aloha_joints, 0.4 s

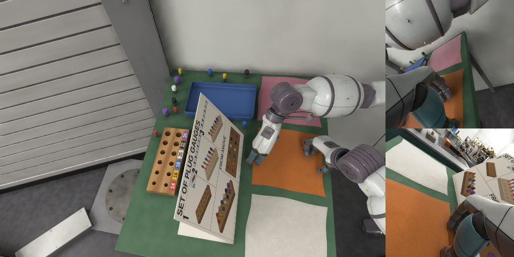R joints 38 20 -10 80 44 -74 -48, 766 -248 22, 10 -9 -99, 62 79 -1, 48, tips 21 24 153, 29 92 154, 6 92 154. L joints 45 11 -57 94 42 -67 -22, 574 -199 22, 12 3 -99, -20 98 0, 49, tips 21 -23 153, 30 -92 155, 6 -92 154. Torso joints 555. Base. Camera 911 193 945, 10 -53 -84, -99 3 -14
[0.784, 0.196, -0.992, 1.641, 0.739, -1.164, -0.390, 0.41, 0.021, -0.023, 0.153, 0.030, -0.092, 0.155, 0.006, -0.092, 0.154, 0.655, 0.342, -0.173, 1.404, 0.771, -1.298, -0.841, 0.40, 0.021, 0.024, 0.153, 0.029, 0.092, 0.154, 0.006, 0.092, 0.154, 0.555, 0.000, 0.000, 0.000]

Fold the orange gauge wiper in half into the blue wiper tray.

[0.802, 0.179, -0.971, 1.585, 0.830, -1.200, -0.404, 0.41, 0.021, -0.023, 0.153, 0.031, -0.094, 0.155, 0.006, -0.093, 0.154, 0.694, 0.337, -0.164, 1.335, 0.824, -1.350, -0.843, 0.40, 0.021, 0.024, 0.153, 0.031, 0.093, 0.155, 0.006, 0.092, 0.155, 0.554, 0.000, 0.000, 0.000]
